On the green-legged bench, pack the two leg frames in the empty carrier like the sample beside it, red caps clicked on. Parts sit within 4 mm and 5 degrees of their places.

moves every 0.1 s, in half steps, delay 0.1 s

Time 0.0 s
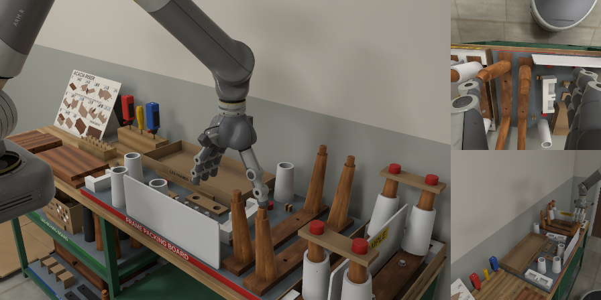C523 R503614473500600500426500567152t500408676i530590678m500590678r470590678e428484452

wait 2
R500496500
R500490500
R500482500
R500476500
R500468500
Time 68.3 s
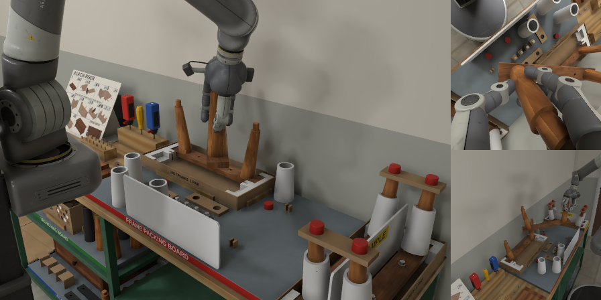C523 R493587514482593533488465593034t500470675i530505677m500528678r470494673e425474461

R506520561507474497500
R507520566507474500500
R508520567507474500500
R511520567507474500500
R511520567507474500500
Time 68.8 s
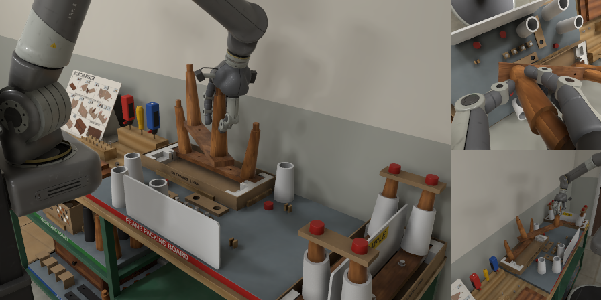C523 R495594531476594525464467587034t500470675i530505677m500528678r470494673e442480464

R515520572507474500500
R517520576507476500500
R519520577507476500500
R520520578506474502500
R520522578508474503500
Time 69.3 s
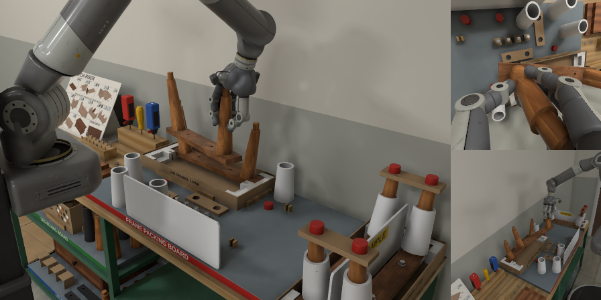C523 R499602554472595516441470575034t500470675i530505677m500528678r470494673e462495478

R522526580508474503500
R516538563506480502500
R508560537506488502500
R503566512
R502556501
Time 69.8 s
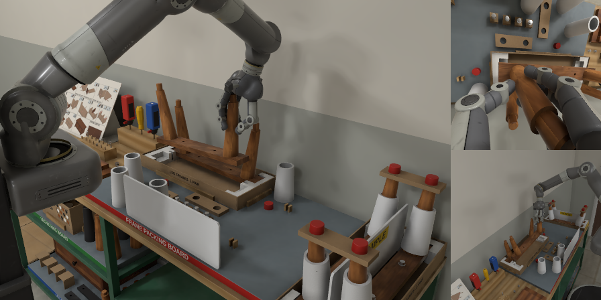C523 R503615570470595509427471563034t500470675i530505677m500528678r470494673e472509491

R498536496510500503500
R495514494512502501500
R494502491514504500500
R493500490516502499500
R493502490514502498500
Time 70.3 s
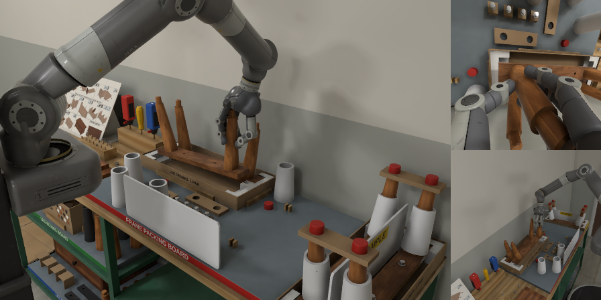C523 R503623569474596514427471562034t500470675i530505677m500528678r470494673e472507487

R493502493514502498500
R495500494512502501500
R498496496509502504500
hold
R501496498509500509500
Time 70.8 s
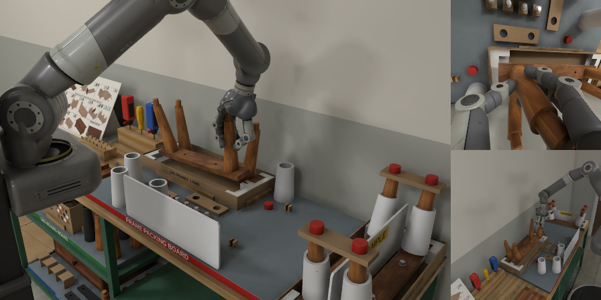C523 R502624568479596519427472562034t500470675i530505677m500528678r470494673e471505484

R498496499507500510500i500500499m500482494
R500496497507500510500
hold
R500496500506500509500
hold
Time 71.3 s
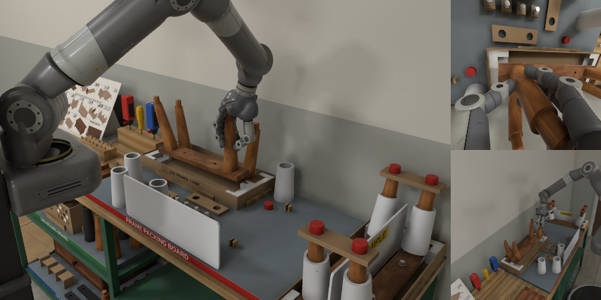C523 R502624568477595520428469562034t500470675i530505676m500528678r470494673e472506483

hold
Ri500500501
R498494499
hold
R497494498
hold
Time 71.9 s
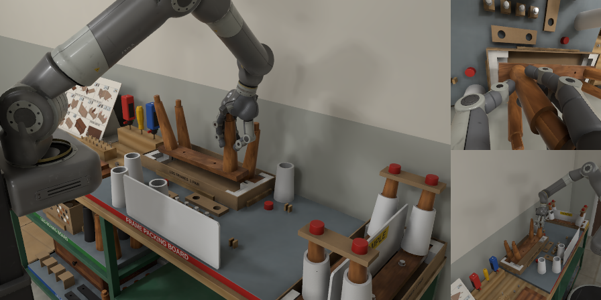C523 R502624568475595519428469562034t500470675i530506677m500528678r470494673e472506484

hold
hold
R500496500508498506500
R500496500508496506500
R500496497507496507500
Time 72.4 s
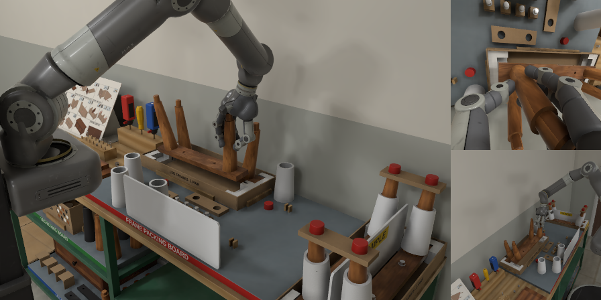C523 R502624568475595520427468561034t500470675i530506677m500528678r470494673e472506483

R500496497507494507500
hold
R498496499507496507500
hold
hold
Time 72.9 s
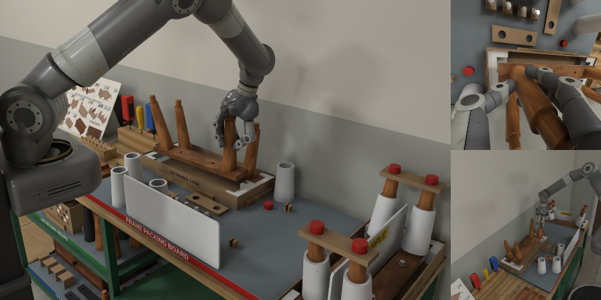C523 R501624567473595519425467558034t500470675i530506677m500528678r470494673e473507483

hold
hold
R497504500505500503500
R497512500503502502500
R497514500
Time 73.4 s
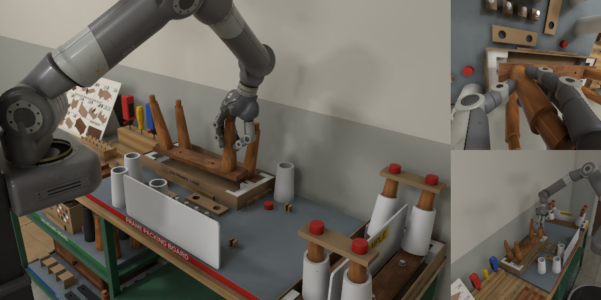C523 R501624567474595519425468558034t500470675i530506677m500528678r470494673e473507483

R498512499505500506500
R500506497e510510497
R501500496505498506500e506506495
R498498496e508508489
R496500495507498505500e510510485
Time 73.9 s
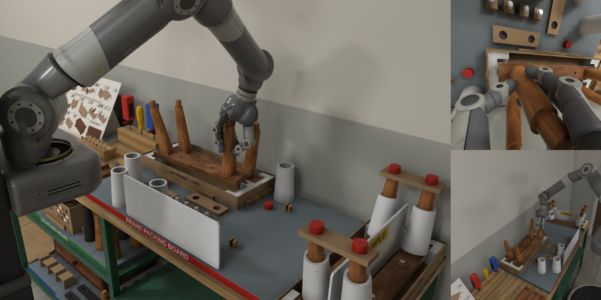C523 R501628567474595518425469558034t500470675i530506677m500528678r470494673e473508485

R499500494507496505500e509508487
R500500497e513510489
R500506500505498506500e514516490
R501512498e517520490
R504514498507498507500e520524490
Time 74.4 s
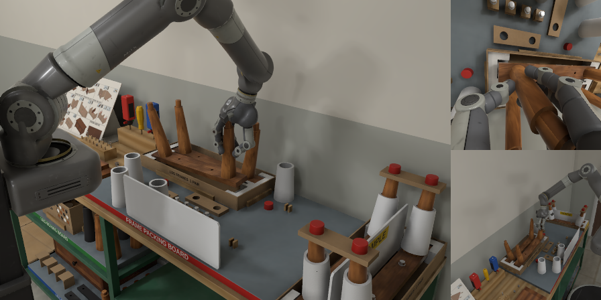C523 R501629567474595518424468556034t500470675i530506677m500528678r470494673e474509485

R504514501509500509500e521526488
R501512498e519522484
R500506497507500507500e516516484
R496500495507502507500e512512484
R496500495e508508481
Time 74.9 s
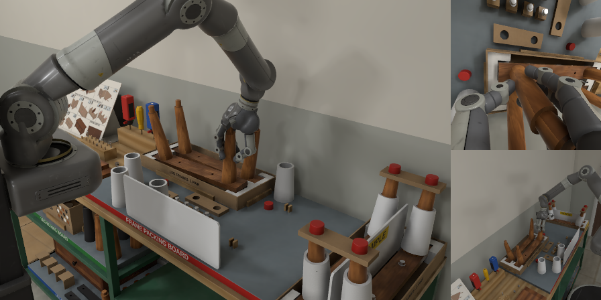C523 R502634566472594519424466556034t500470675i530506677m500528678r470494673e477513485

R496500495e510510485
R500500497504502508500e513514489
R506506502501502513500e520530500
R511512508500500517500e527544510
R515518510499500519500e529554518
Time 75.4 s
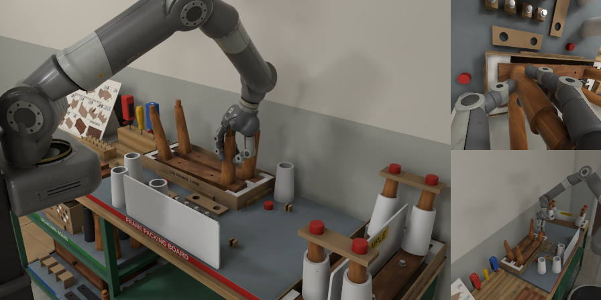C523 R502636566469593518426465558034t500470675i530506677m500528678r470494673e479517487

R515518510497500518500e525554520
R510508507501500513500e519538508
Re511516495
Re507508490
Re508508489
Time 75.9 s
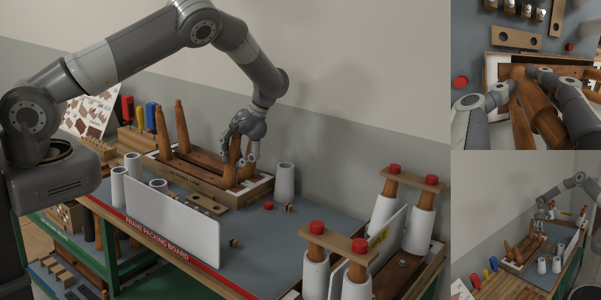C523 R504639568462592513429462559034t500470675i530506677m500528678r470494673e481523491

Re508508489
Re508508489
R498502499498500499500t500516495m500486495e507508490
Rt500506499m500495499
R500502500t500499500i500501500m500501500r500501500
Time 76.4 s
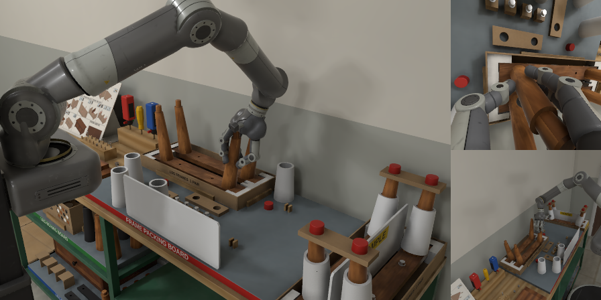C523 R505639568464592512428464560034t500471675i530506677m500528678r470494673e481523491

Rt500497500i500503500m500501500r500502500
Rt500496500i500504500m500502500r500504500
Rt500496500i500505500m500503500r500505501
R501502498t500487500i500515500m500512500r500525504
Rt500484501i500536500m500518500r500540505
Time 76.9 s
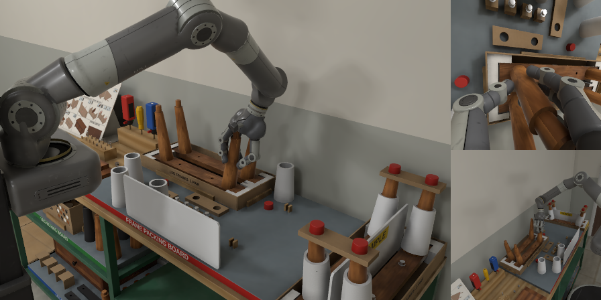C523 R504639568463592513429463560044t500466675i530511677m500532678r470499673e482524490

Rt500489500i500536499m500519499r500539503
R500500500502500501500t500496500i500527498m500515499r500525501
R500500500t500502500i500505500m500509499r500510501
Rt500504500i500495501m500504499
Rm500500499
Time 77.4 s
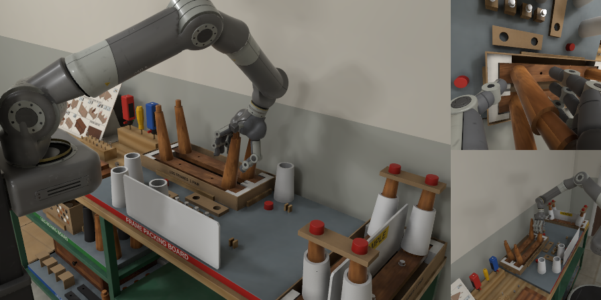C523 R505639568463592513429463559077t500454676i530548677m500554677r470540678e482524490

Rm500497500
Rm500496501
R500502500m500495501
Rm500495501
Rm500495501
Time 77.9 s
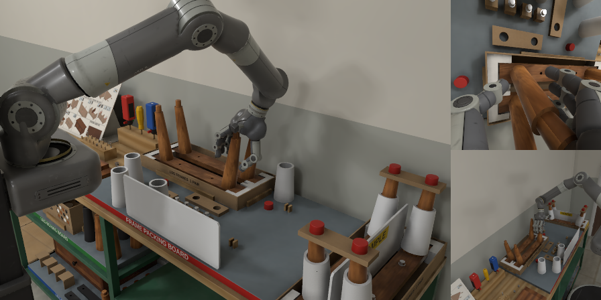C523 R505639568462592513429462559071t500457676i530541678m500552677r470541678e482524490

R500498497
R502484497m500497501
R503466495m500498500
R506448495
R507438493m500498500
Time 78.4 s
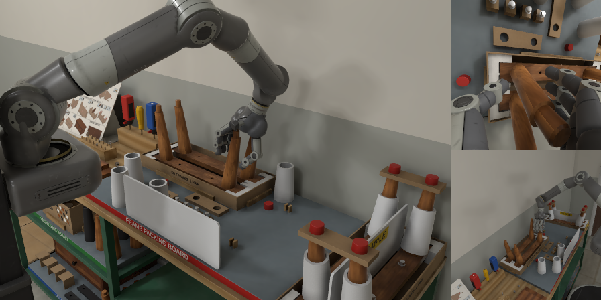C523 R505636568463592513429463559066t500457676i530541678m500546679r470541678e482522489

R507432493m500496500
R509432491m500495500
R509434491
R509438494
R506448495
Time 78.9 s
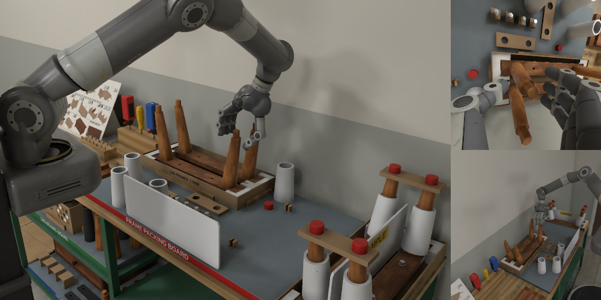C523 R508616565463592514429462559061t500457676i530541678m500541678r470541678e476512485

R503460495
R502478497
hold
hold
hold
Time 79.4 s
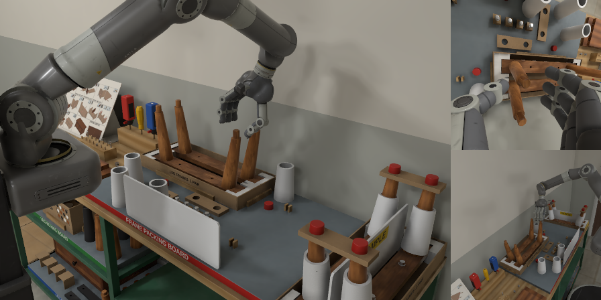C523 R508609564463592513429462559061t500457676i530541678m500541678r470541678e475510485

R500500500
hold
R502502501
hold
hold
hold
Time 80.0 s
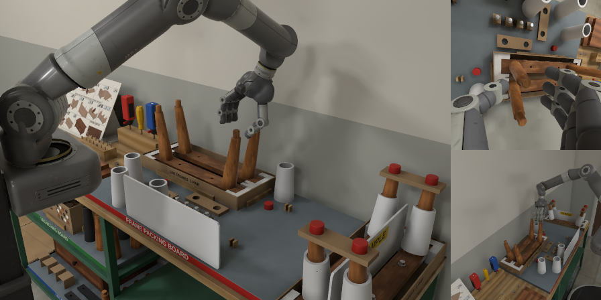C523 R509609565462592513429462559060t500457676i530541678m500541678r470541678e475510485

R488504496498506499500t500508500i500492501m500491500r500491500
R476510493496512499500t500512500i500489501m500487500r500488500
R458526487492520497500t500512500i500488500m500487500r500487500
R444544482489526495500t500504500i500497500m500499500r500498500
R432556478488530496500t500507498i500496499m500496499r500496499
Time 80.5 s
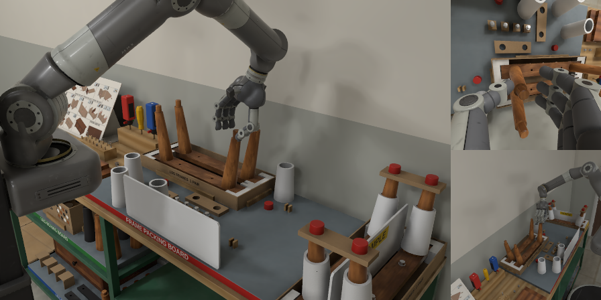C523 R500615562467593513437468571037t500468676i530530678m500529679r470529678e471504483

R427560478488534496500t500504500i500496500m500495500r500496500
R427560478486534495500t500505500i500495500r500495500
R427560478486534495500t500500501i500499500m500499500r500499500
R426560479486534495500t500509498i500495499m500495499r500495499
R427560478486534495500t500501500i500498500m500499500r500499500
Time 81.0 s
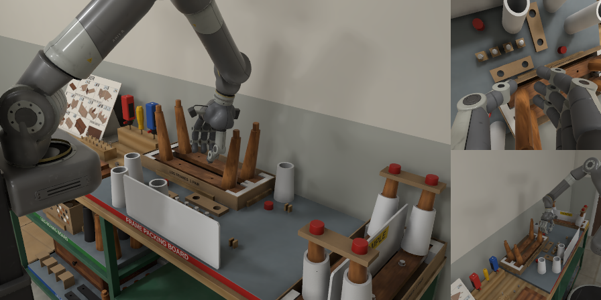C523 R482631556474596511460479589029t500472676i530526678m500525678r470525678e464498485

R427560478487534493500t500505498i500497499m500496499r500497499
R429560479487534493500t500498501i500500501m500501500r500501500
R435560481488532496500
R443560484490528497500
R464556489494516498500
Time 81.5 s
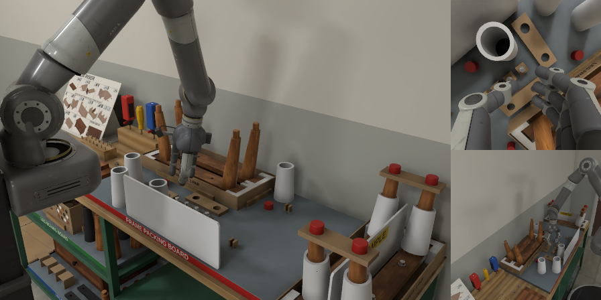C523 R462650550481598506493492599025t500474676i530524679m500523678r470524678e458497499

R485544497497506498500
R498526499i500500499
hold
hold
hold
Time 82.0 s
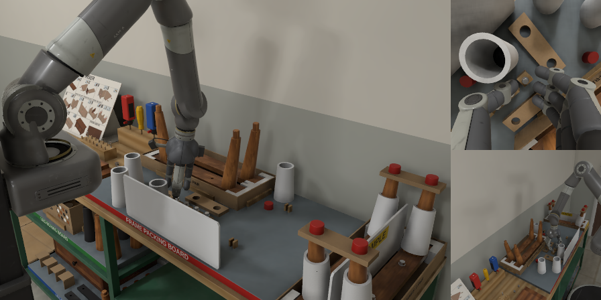C523 R460656549483598505495494600026t500474676i530524678m500523678r470524678e459500503

R500512500
R500524500
R499528502502502501500
R499528502
R500524500
